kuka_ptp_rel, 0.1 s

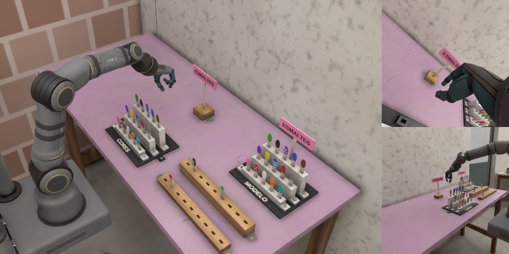R joints 2 8 24 98 -35 40 48, 540 126 185, 10 -1 -99, 99 -13 10, 8, tips 13 25 105, 13 54 105, 6 37 62. Torso joints 452. Base. Camera -93 -905 1046, 44 61 -66, 81 -58 0

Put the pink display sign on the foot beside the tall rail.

GRIP(8.1)
SET_base({forward 15.8, left 14.0, turn_left -0.04})
